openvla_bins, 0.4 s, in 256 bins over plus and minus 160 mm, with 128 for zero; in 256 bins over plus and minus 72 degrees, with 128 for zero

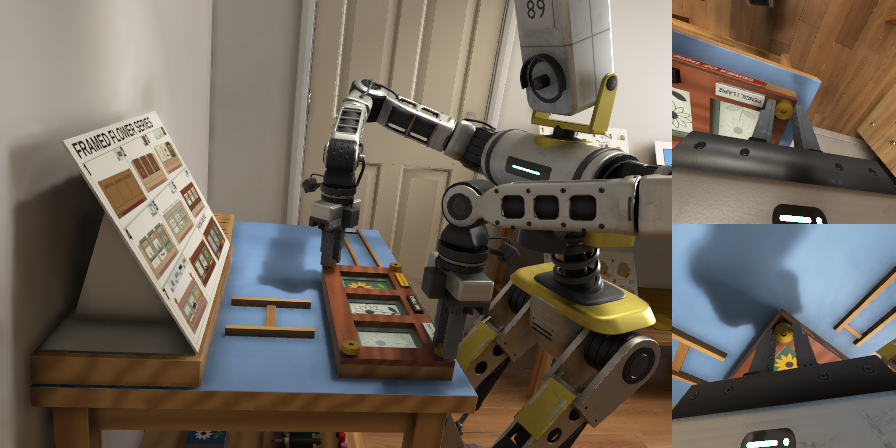R -10 69 1000, -10 95 29, 55 -18 81, 24. L 157 172 712, -10 95 28, 20 30 -93, 23. Base. Camera 403, 10 -95 -28

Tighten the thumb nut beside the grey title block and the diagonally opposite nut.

128 128 128 128 128 128 78 127 128 128 128 128 128 77 128 128 128
